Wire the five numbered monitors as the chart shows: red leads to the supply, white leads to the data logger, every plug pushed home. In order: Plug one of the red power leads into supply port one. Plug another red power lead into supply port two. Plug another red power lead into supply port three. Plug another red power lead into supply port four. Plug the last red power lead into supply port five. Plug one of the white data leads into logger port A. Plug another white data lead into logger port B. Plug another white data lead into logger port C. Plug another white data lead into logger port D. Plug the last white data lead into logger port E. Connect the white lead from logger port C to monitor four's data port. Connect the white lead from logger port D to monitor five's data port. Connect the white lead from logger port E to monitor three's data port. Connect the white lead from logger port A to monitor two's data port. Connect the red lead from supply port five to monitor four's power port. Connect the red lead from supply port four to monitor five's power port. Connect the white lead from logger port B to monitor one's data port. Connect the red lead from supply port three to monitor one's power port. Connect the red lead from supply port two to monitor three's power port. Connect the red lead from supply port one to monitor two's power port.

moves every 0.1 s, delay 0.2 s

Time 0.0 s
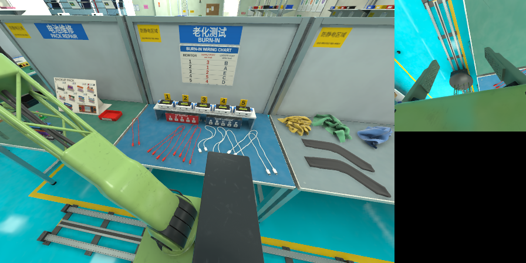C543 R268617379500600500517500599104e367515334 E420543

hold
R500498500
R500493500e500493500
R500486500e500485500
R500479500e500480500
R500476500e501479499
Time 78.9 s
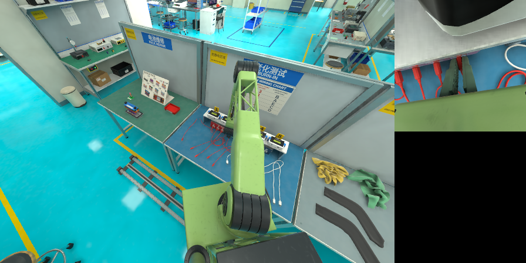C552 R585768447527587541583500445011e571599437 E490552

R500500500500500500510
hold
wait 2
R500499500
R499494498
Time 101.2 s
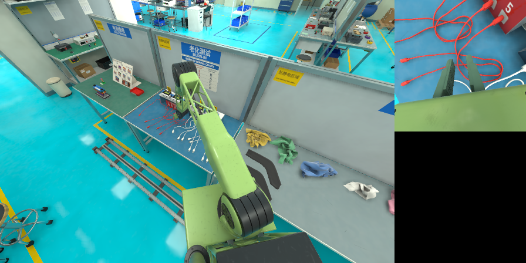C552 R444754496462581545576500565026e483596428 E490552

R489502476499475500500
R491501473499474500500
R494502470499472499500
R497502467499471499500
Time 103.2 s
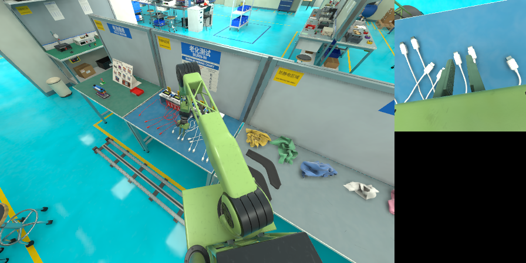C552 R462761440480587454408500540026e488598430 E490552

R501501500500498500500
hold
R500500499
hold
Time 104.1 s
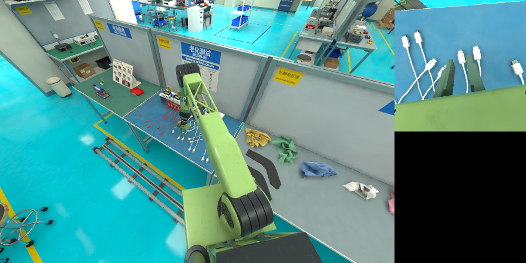C552 R464762439483587453406500533026e488599430 E490552

R499515494
R499514496
R499511498
R500509499
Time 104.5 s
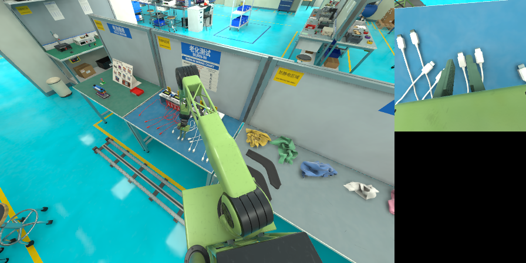C552 R464767436484587453405500533026e487603431 E490552

R500509500
R500507500
R500504500
R500502500
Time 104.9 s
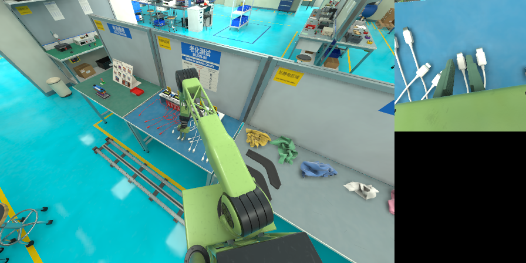C552 R463772436484587453405500533026e486607431 E490552

R500502500
hold
R500501500500500499474
hold
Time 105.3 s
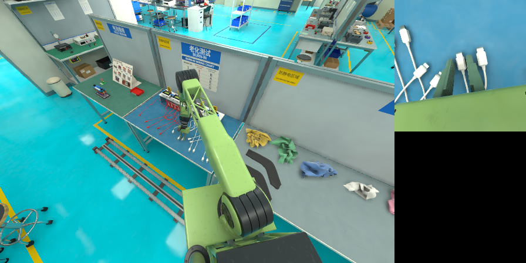C552 R463773436484587453405500533026e486609431 E490552

hold
hold
hold
hold
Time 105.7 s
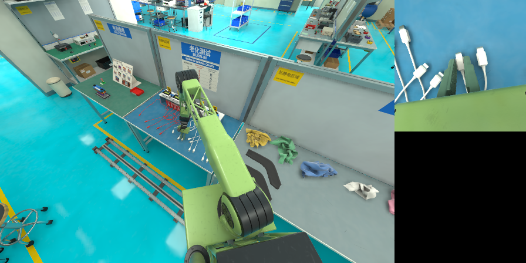C552 R463773436484587453406501533016e486609431 E490552

hold
hold
R499494501
R498486501500501500500
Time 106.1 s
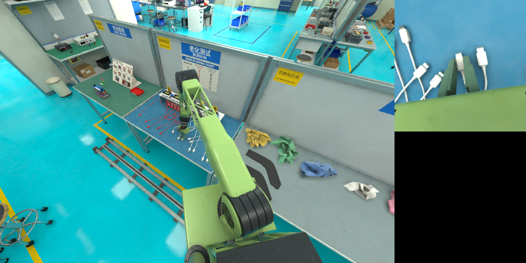C552 R463773436484587453405501533016e486609431 E490552

R495479502500505500500
R490475504500510500500
R483472508499518501500
R477471514500524501500
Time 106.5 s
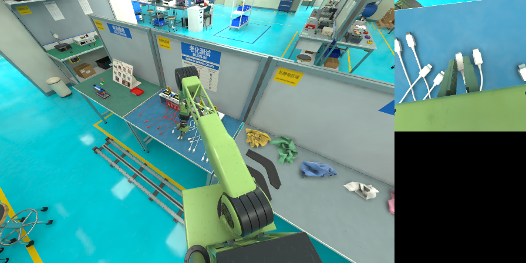C552 R462767437482587454407501538016e486604431 E490552

R476479518500528500500
R475488522500530500500
R478496526500530501500
R481499529500530501500
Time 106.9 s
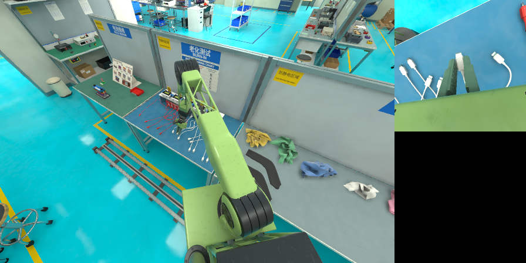C552 R452756443466587464428501570016e487593429 E490552

R484500531500531500500
R487501532501531500500
R491501533501530500500
R496501534501530500500
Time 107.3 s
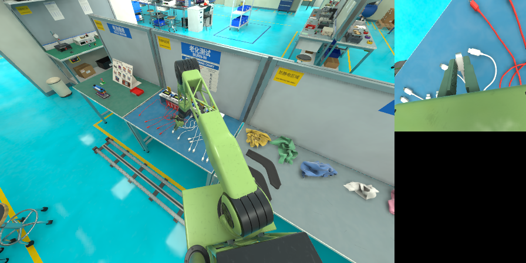C552 R444755456453587483467501595016e487592429 E490552

R500501535501531500500
R503501535501531500500
R506501534500531500500
R510501533500530500500
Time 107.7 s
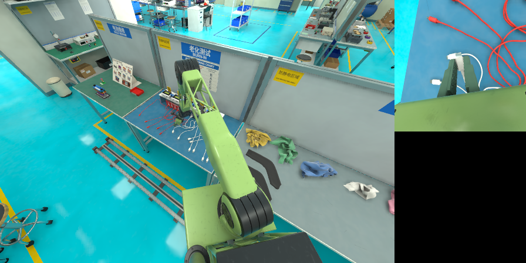C552 R442755471450587506513501599016e487593429 E490552

R513501530501529500500
R515502526501527499500
R516502522500525499500
R516502519500523499500
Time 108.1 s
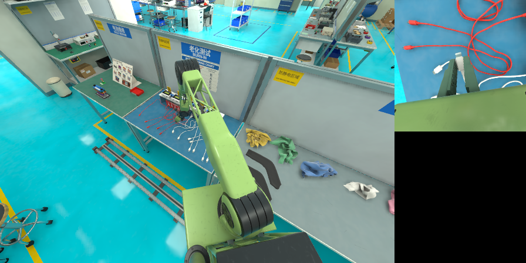C552 R447756485458586527555501583016e487593429 E490552

R517502517501521499500
R516502515501520500500
R517502512500519500500
R517502511500518499500
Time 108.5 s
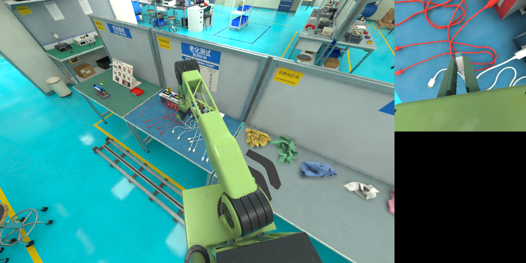C552 R454756493470587540580501560016e487593429 E490552

R517502510500517499500
R517502508500517500500
R518502507500518500500
R518502506500518499500
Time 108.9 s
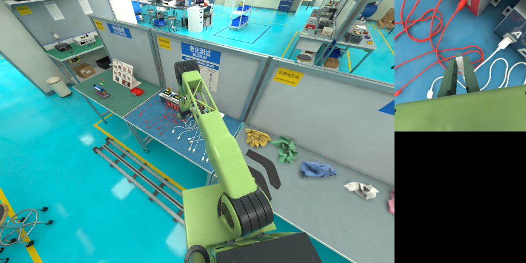C552 R461757498482587546593501536016e487594429 E490552

R518503504500517499500
R519503503501518500500
R520503502501519500500
R521503501500520499500
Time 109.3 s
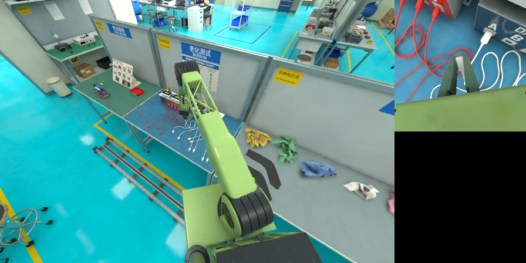C552 R469758500495587549600501509016e487595429 E490552

R522504499500521499500
R524505498500522500500
R526509498500523500500
R527512498500523499500
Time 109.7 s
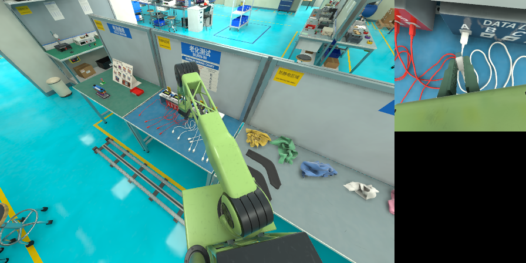C552 R479760500510587549598501478016e486597429 E490552

R524515501500519499500
R521515504500514500500
R515509505500509500500
R507503505
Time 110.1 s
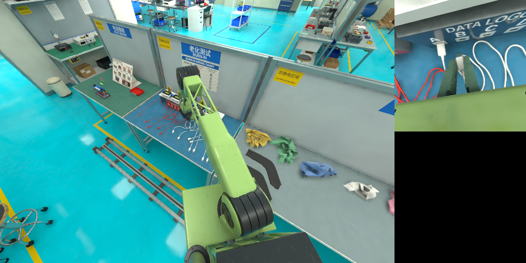C552 R490765500525587543586500449016e488603431 E490552

R502500504
hold
R501500501
hold
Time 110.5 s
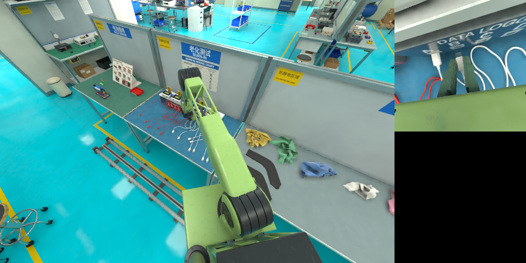C552 R493767502528587542583500445016e490606432 E490552

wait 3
R501500501
R502501503
R503501504
R503500504
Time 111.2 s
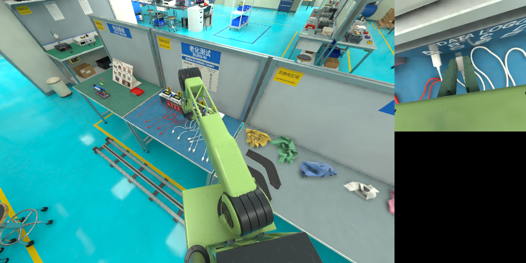C552 R493767503528587542583500445016e490606433 E490552

R503499504
R503500504
R503500504
R504500505
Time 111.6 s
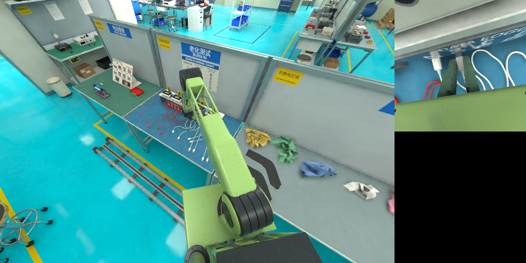C552 R495767504527587542583500445016e491607433 E490552

R504500506
R504500507
R504500508
R505500508
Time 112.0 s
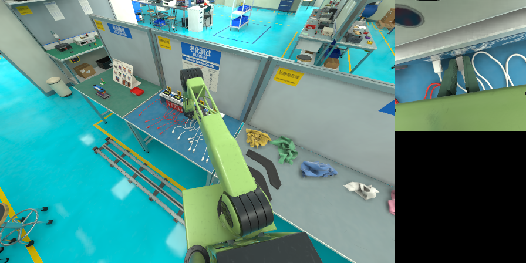C552 R496767505527587541583500445016e493607434 E490552

R503500506
hold
R503500505
R502500504
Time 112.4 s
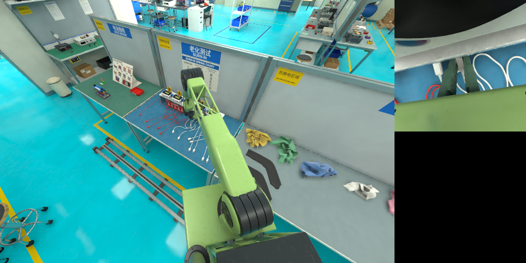C552 R496767507527587541583500445016e494607434 E490552

R501500502
R501500501
R501500501
hold
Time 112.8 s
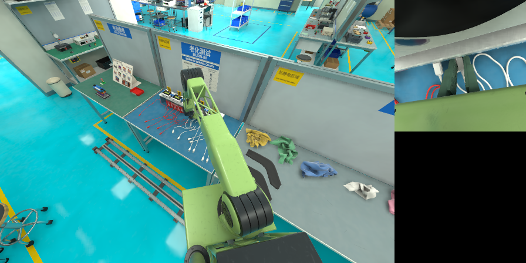C552 R496767506527587541583500445016e493607434 E490552

hold
R500500500500500500500
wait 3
R500500500500500500510
hold
hold
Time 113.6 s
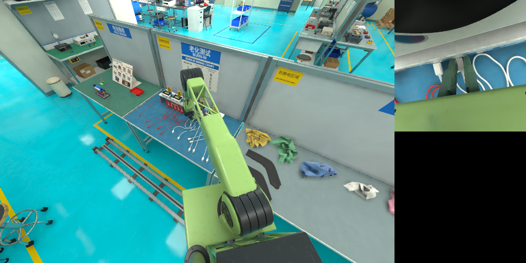C552 R496767506527587542583500445016e493607434 E490552

hold
R500499499
R498494497
R494488495500499500500
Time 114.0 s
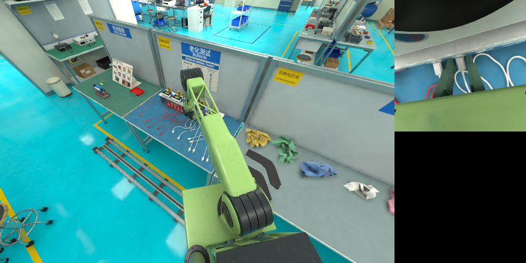C552 R496767506527587542583500445026e493607434 E490552

R485482489500495500500
R478481484500490500500
R474482482500486500500
R474486483500482500500
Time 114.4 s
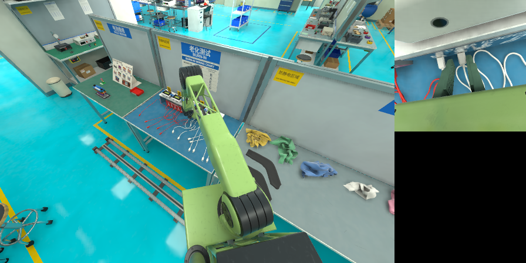C552 R492762503526587543585500448026e491602432 E490552

R481491488500481500500
R489497492499482500500
R492500494499482500500
R492500494500482500500
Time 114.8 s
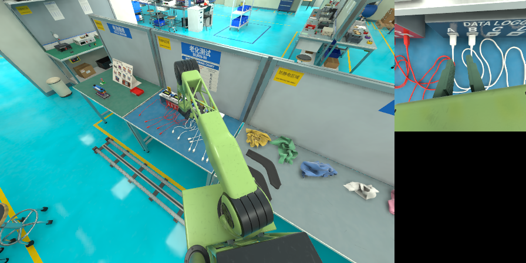C552 R482756497514586548596500471026e487593429 E490552

R493500493500482500500
R494501492500482500500
R494501491500481501500
R494501488500480501500
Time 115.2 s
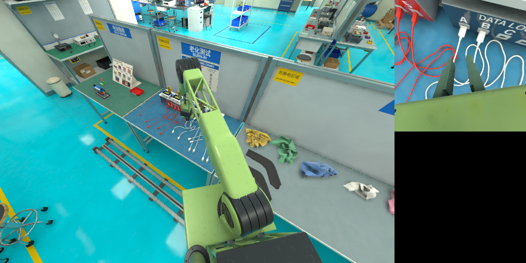C552 R479756494501587550600500499026e489591429 E490552

R494501486500480500500
R494501484500480500500
R495501481500478500500
R496502478499475501500
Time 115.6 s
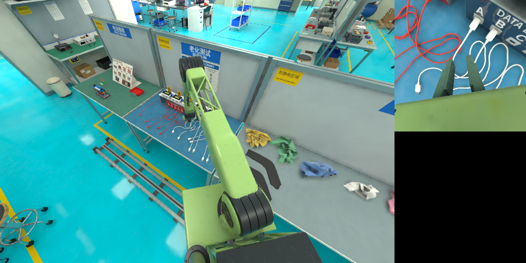C552 R476756488486587548596500528026e493590430 E490552

R496502472499473501500
R498502468500472500500
R500502464500470500500
R502502460499469501500
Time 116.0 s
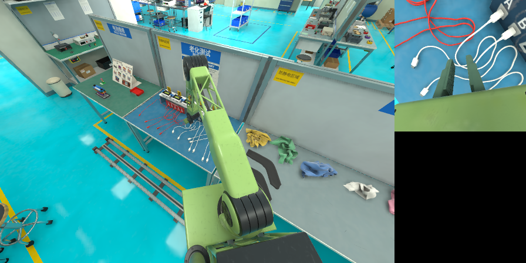C552 R474757478470587539579500561026e499589431 E490552

R506502457499469501500
R510502455500469500500
R513502456500469500500
R516502457499470500500
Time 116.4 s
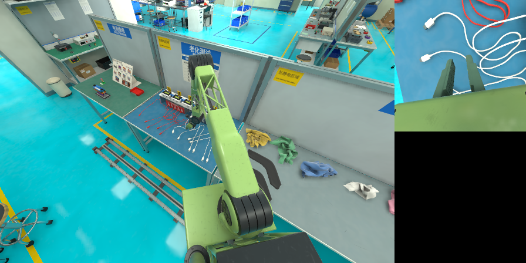C552 R475757461455587522544500590026e507588433 E490552

R516504460499473500500
R514505464499475500500
R512507471499478500500
R509508478500482500500
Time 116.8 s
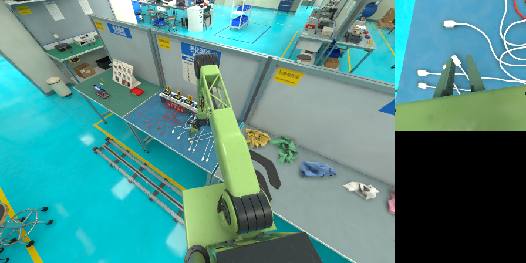C552 R481758442450587501500500600026e514588435 E490552

R505507485500487500500
R503504491499492500500
R502502496499496500500
R501501498500498500500
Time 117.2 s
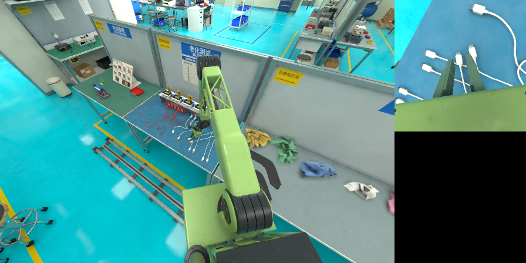C552 R485761432452587487473500596026e516591436 E490552

hold
hold
hold
hold
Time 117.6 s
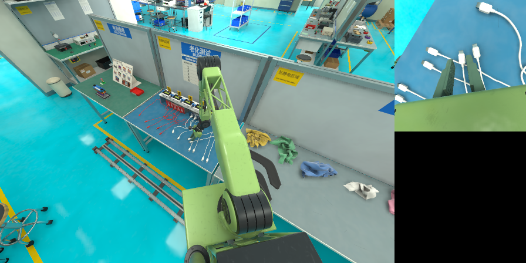C552 R486762430453587484469500595026e516592436 E490552

hold
R498504500501501498500
R496508500501503496500
R495511499501505495500
R496513498502506494500
R498513499502504495500
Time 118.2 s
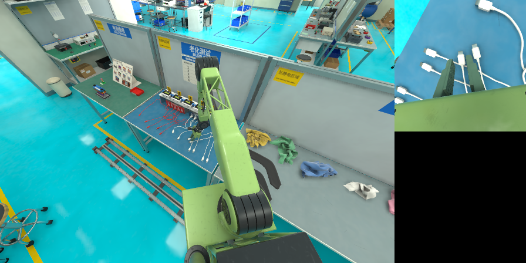C552 R485764430456589487472500596026e514592436 E490552

R499512500501502496500
R500510500
R499508500
R500506500
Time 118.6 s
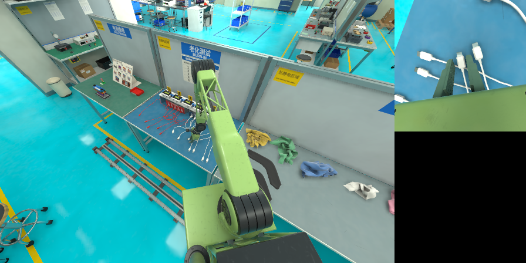C552 R484770430461592491477500597026e509596435 E490552

R501505500
R500504500
hold
R500501500
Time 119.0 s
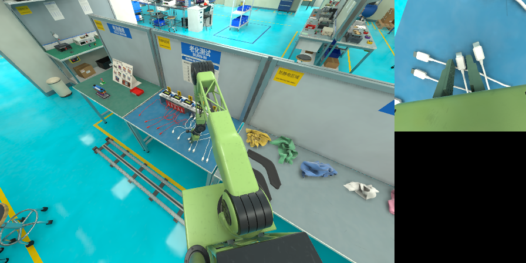C552 R484772430461592491477500597026e508599436 E490552

R500501500500500500474
hold
R500500500
hold
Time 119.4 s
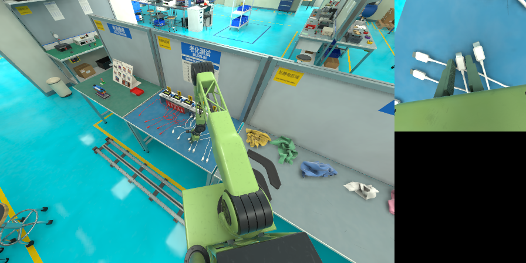C552 R484773430461592491477500597019e508599436 E490552

hold
hold
hold
hold
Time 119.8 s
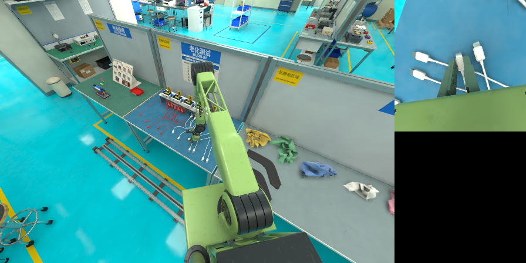C552 R484773430461592491477500597016e508599436 E490552

R499494500500500504500
R498486501499501507500
R498479503498504507500
R496475507498507506500
R495473515499513504500
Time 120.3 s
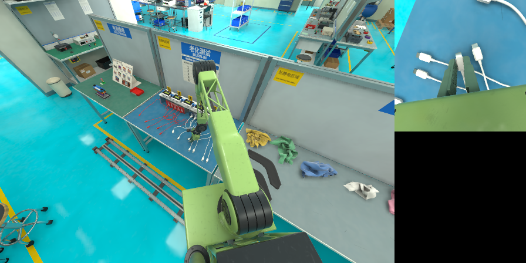C552 R483769430455589491479500598016e510598436 E490552

R496473524500520502500
R494480534500526501500
R492488541500529500500
R492496544501530500500
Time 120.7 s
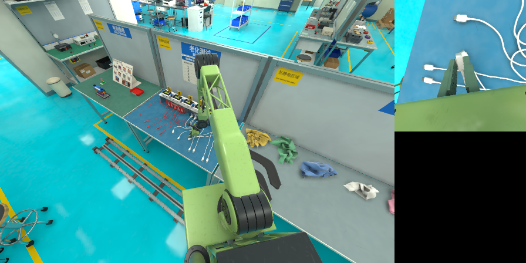C552 R481757439450587501503500600016e514588435 E490552

R494499545501530500500
R498500543501531499500
R501501542501531499500
R504501539501531500500
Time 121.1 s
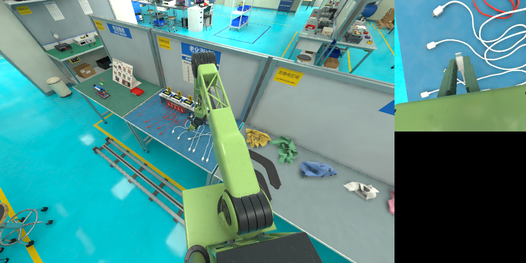C552 R478755458455586523547501588016e509586433 E490552

R507501537500531500500
R510502533500530499500
R511502530501529499500
R512503525501528499500
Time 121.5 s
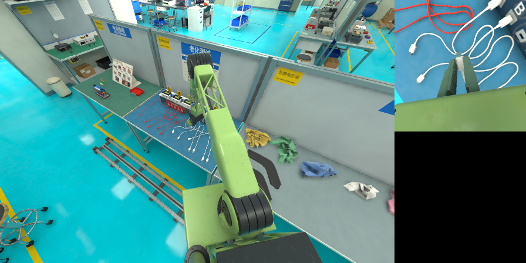C552 R481756475471587541582501557016e504587432 E490552

R513503520500527499500
R512503516500525499500
R512504513500523499500
R512505511500523499500
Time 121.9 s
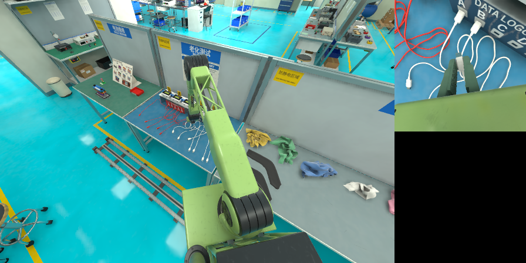C552 R486757486490587549598500518016e499589431 E490552

R512506509500523500500
R512506506500522500500
R512507505500522499500
R514510505500522499500
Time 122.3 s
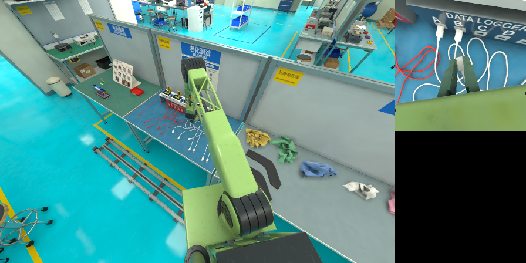C552 R492759490508587549599501483016e496592431 E490552

R516513504500521500500
R519515506500517500500
R518515507500512499500
R512510506500507499500
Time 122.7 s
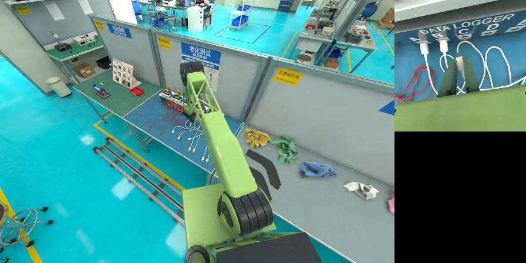C552 R499763492523587544588500453016e493597432 E490552

R506504506
R503500503
hold
R500500501
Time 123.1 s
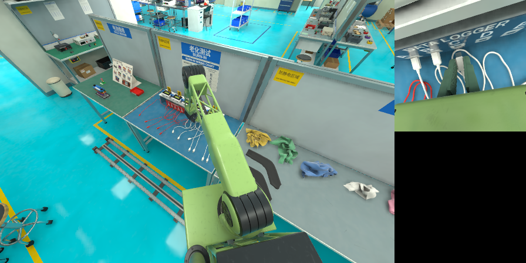C552 R503767495528586542584500445016e496603434 E490552

hold
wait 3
R501500500
R502500502500500501500
R503499503
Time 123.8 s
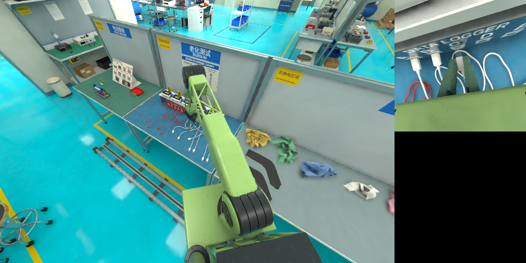C552 R503767495528586542584500445016e496603434 E490552

R504499504
R504500504500501500500
R503500504
R503500505
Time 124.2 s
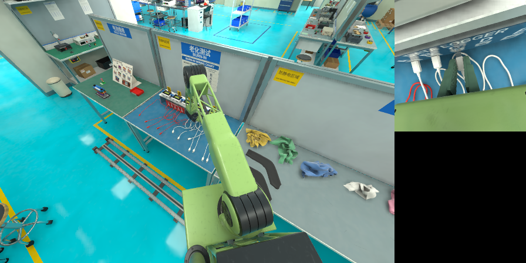C552 R505767497527587542584500445016e498603434 E490552

R503500505
R503500505
R504500506
R505500508
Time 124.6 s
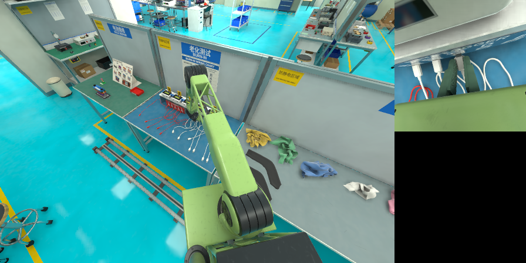C552 R506767498527587541583500444016e499603435 E490552

R505500508
R504500507
R504500506
hold
